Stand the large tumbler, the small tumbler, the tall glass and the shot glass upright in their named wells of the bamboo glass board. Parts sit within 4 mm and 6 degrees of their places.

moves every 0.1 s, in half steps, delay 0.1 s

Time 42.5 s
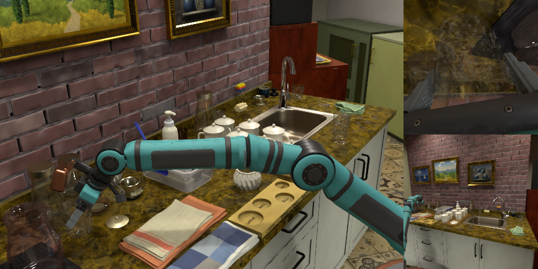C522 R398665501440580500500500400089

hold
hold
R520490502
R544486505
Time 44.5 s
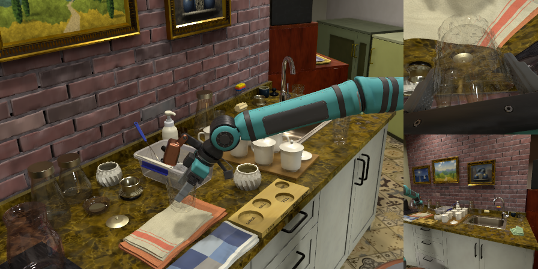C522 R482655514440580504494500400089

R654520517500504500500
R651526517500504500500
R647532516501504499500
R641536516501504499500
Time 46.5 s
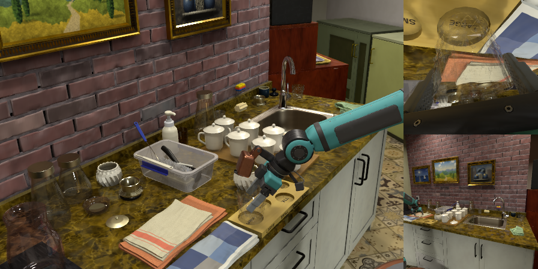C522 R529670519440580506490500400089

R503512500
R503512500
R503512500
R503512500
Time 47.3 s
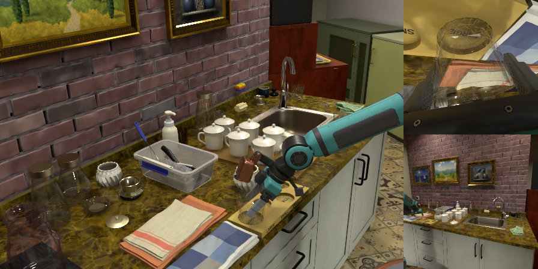C522 R529675519440580506490500400089

hold
hold
hold
hold
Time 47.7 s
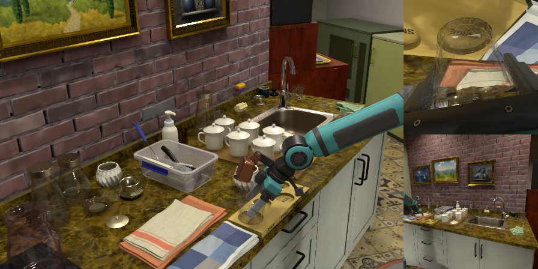C522 R529675519440580506490500400089

R503498500500500500510
hold
hold
R500498500
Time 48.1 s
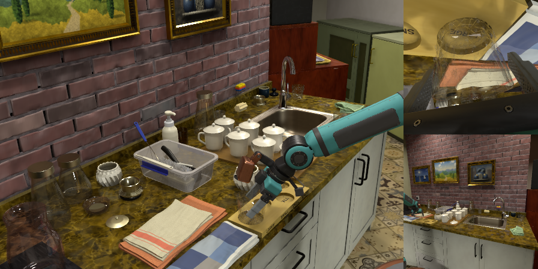C522 R529675519440580506490500400099

hold
R503486500
R510472498
R518444498
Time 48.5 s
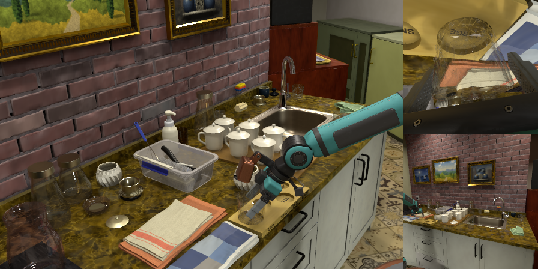C522 R529675519440580506490500400099

R525422499
R535412515500504500500
R543414539499508499500
R551428569500514497500
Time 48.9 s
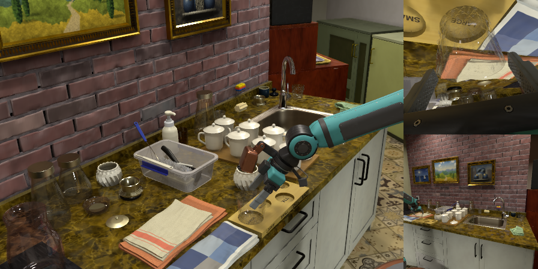C522 R533663520440580507489500401099

R558440595500520497500
R561450611500526497500
R566456621498528496500
R565460625500530494500
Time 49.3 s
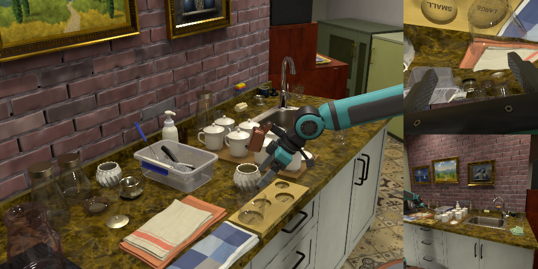C522 R542654534442581512479499402099

R565462628500532494500
R565464628500532494500
R565466628500532494500
R564470627500528494500
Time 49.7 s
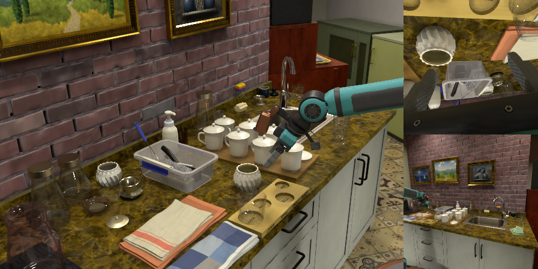C522 R551648554447582520463499407099

R559474623501524496500
R551478605500518497500
R538482580500514497500
R525488550
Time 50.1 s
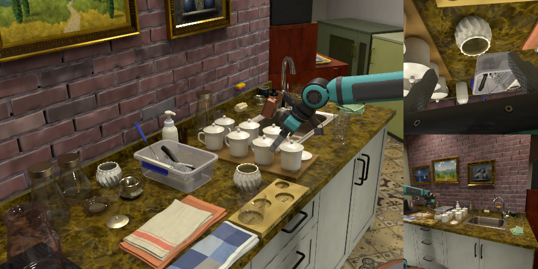C522 R559644571451584526453499412099

hold
R508496509
hold
hold
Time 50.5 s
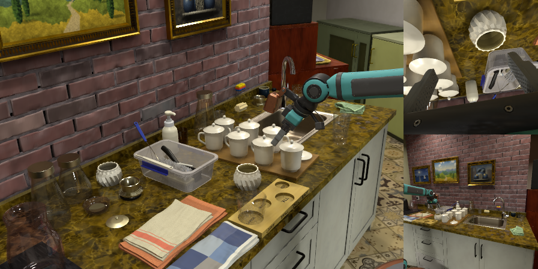C522 R562643577453584527449500414099

hold
B499499500
B497492500
B493481500
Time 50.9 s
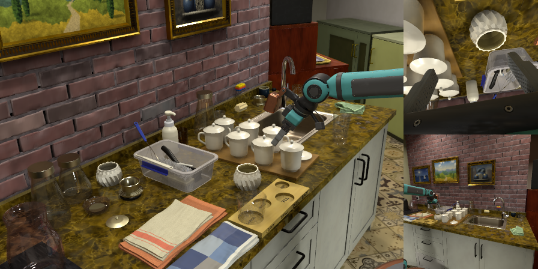C522 R563643577453584527449500414099

B488468500
B484457500
B480448500
B478442500
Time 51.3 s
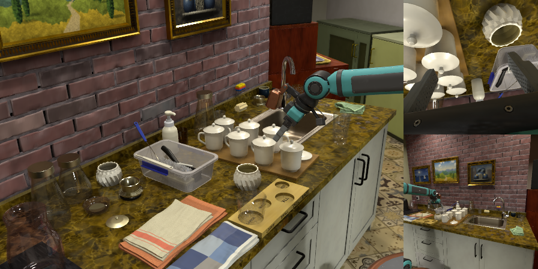C522 R567643591453584527449500414099

B476438500
B476437500
B476438500
B478442500
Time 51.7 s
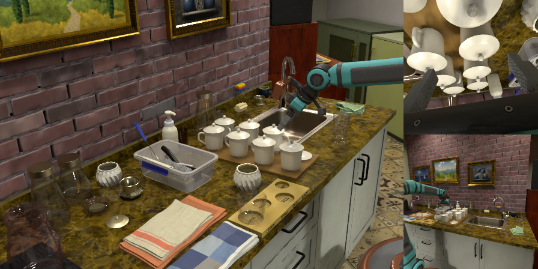C522 R576643617453584527449500414099

B480449500
B483458500
B487468500
B492479500
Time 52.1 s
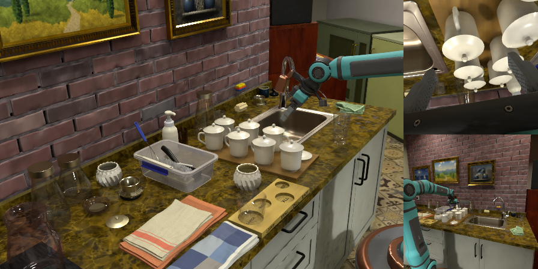C522 R583643638453584527449500414099

hold
hold
hold
hold
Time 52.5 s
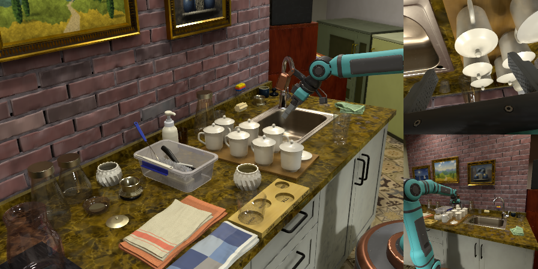C522 R584643641453584527449500414099

hold
hold
R504498501
R511500515
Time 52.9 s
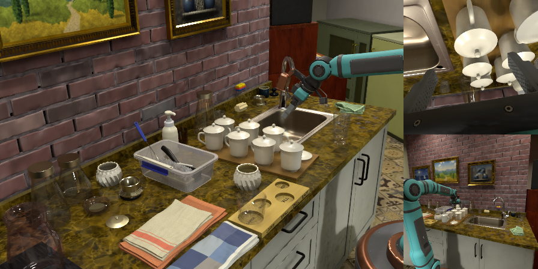C522 R584643641453584527449500414099

R520502534500502500500
R538506566500506500500
R553510596500510500500
R567514617500512500500
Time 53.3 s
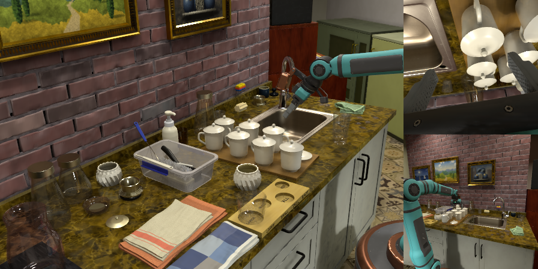C522 R586644645454584527449500414099

R572516626500514500500
R574516630500514500500
R574516633501516499500
R575516635501518499500
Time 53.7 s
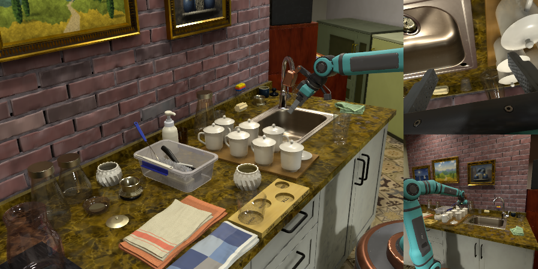C522 R598647667455584530442499418099

R575516635501518499500
R574516633501520499500
R574516633501520499500
R574516633501522499500
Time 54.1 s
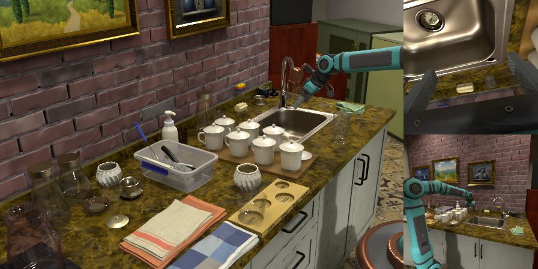C522 R609649688459584535435499424099

R575516635501522499500
R575516635500522500500
R574514633500522500500
R574516633500522500500
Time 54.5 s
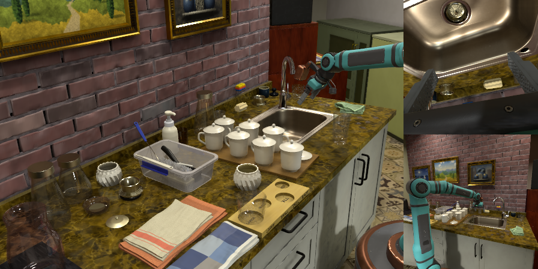C522 R620652709463585539427499432099

R574516633501522499500
R570516635501524499500
R566516637501524499500
R560516640501524499500
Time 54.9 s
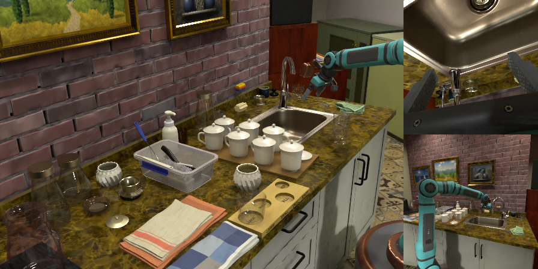C522 R631655731468585543419499441099

R556516641501522499500
R550516642501522499500
R543516643501522499500
R536516645501522501500
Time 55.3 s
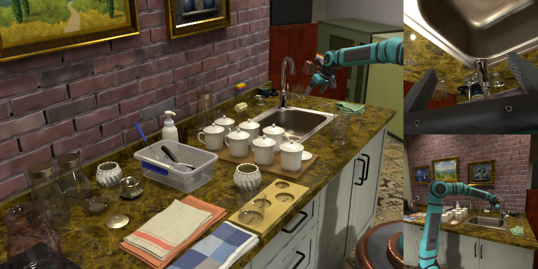C522 R640658753474585546412500452099

R531516646501520501500
R524516647503518500500
R518516648501518499500
R512516648501518499500
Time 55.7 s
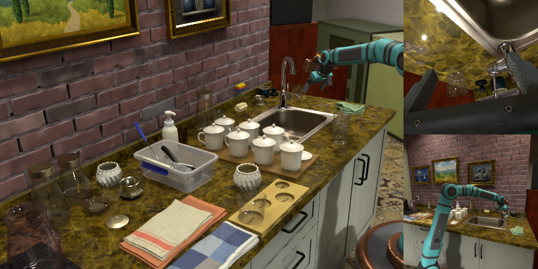C522 R644661776479585549408499461099

R505516647500518500500
R501516646501516501500
R497514645501514501500
R493514634503512500500
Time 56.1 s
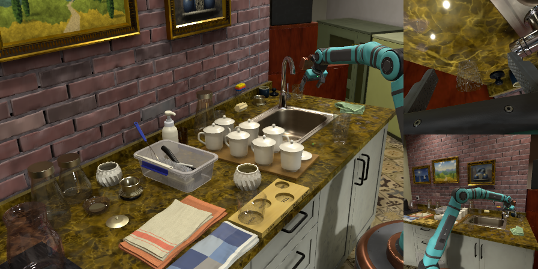C522 R645663797484585550405500469099

R491510615501510499500
R491508586
R493502558
R496500531501502501500
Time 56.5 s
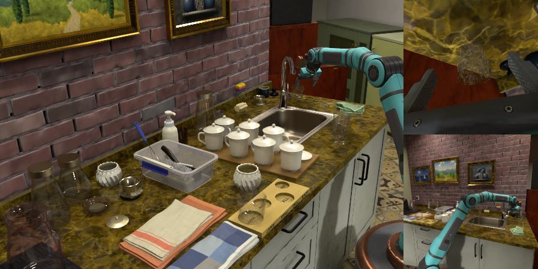C522 R643666818487585551403500475099

hold
hold
hold
hold
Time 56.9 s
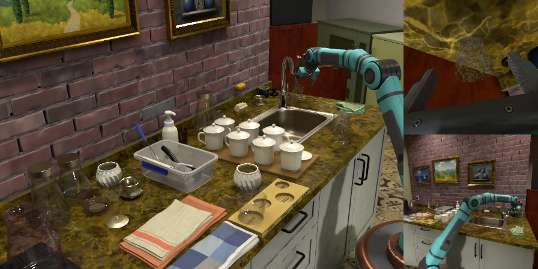C522 R643666821487585551403500476099

hold
hold
hold
hold
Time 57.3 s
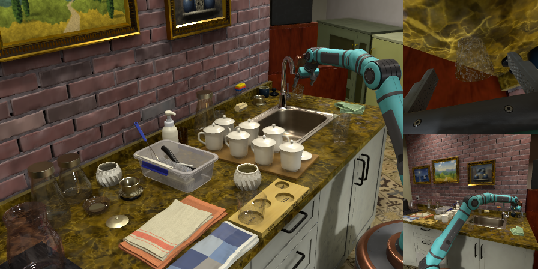C522 R643666821487585551403500476099

R500502508500500500493
R497510521
R493524544
R488536562
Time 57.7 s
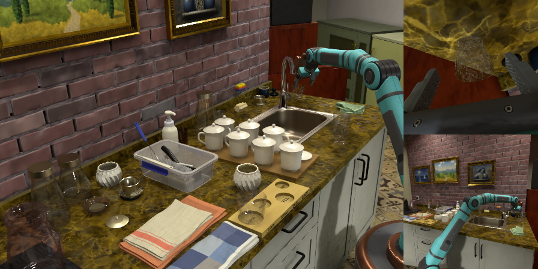C522 R642667823487585551403500476092

R487544566
R486544563
R490538550
R494532540
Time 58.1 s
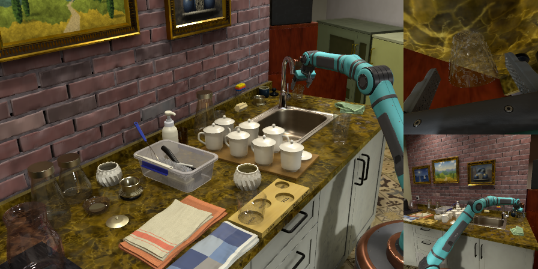C522 R640674833487585551403500476092

R496524529
R497516519
hold
R500502503
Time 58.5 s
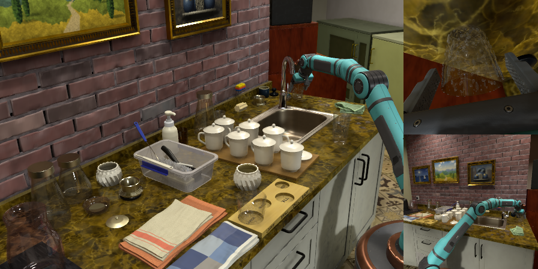C522 R639679838487585551403500476092

hold
R501498499500500500460
R501498499500500500460
R501496499500500500460
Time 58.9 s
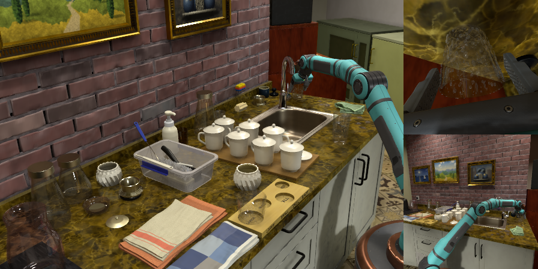C522 R639679838487585551403500476077

R503496497500500500490
R503496497500500500490
R503488497500500500490
R501476499
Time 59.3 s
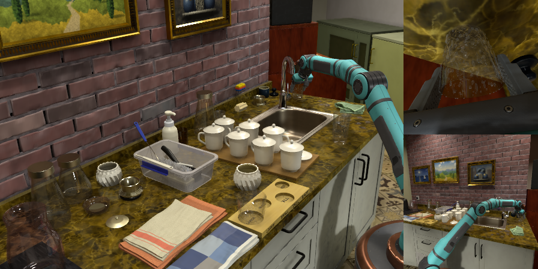C522 R639679838487585551403500476073

R501456499
R501438499
R503434497
R503444497
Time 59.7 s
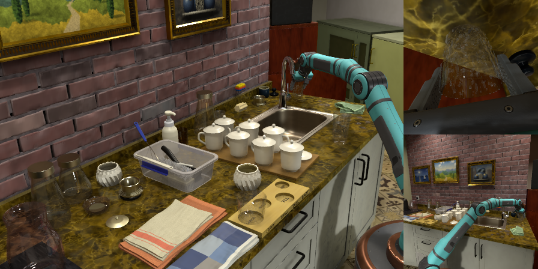C522 R639673838487585551403500476073

R503464497
hold
hold
hold
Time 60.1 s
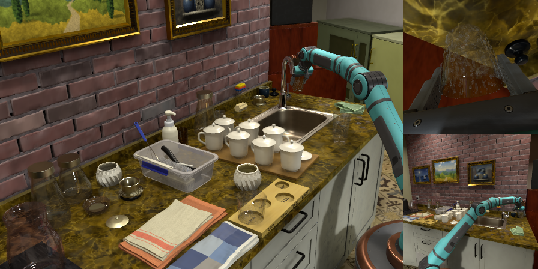C522 R639668838487585551403500476073

hold
R505490480501498501500
R507486456
R511478419501494501500
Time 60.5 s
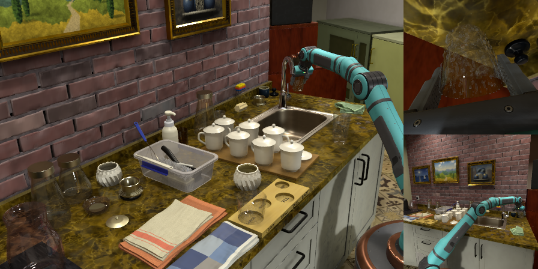C522 R639668837487585551403500475073

R515472384500490500500
R515468363500486500500
R516466350499484499500
R511466346500484500500
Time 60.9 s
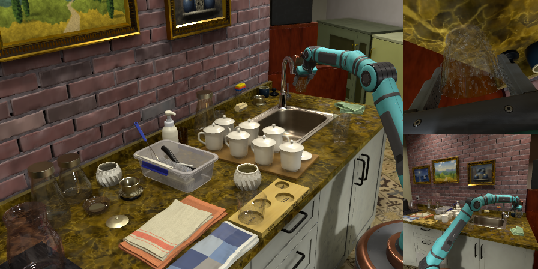C522 R641665823484585551404500471073

R510466345499484499500
R506466344500482500500
R504466345499480499500
R501466346499480501500
